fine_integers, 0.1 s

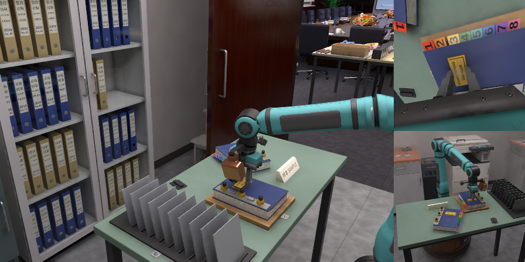R 483 221 70, 6 -1 -100, -97 -24 -5, 29. Base. Camera -248 1011 695, 72 -58 -38, -62 -78 0
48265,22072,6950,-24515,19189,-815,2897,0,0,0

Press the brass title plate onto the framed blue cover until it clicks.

48121,22186,6799,-24640,19372,-319,0,2,-8,-2
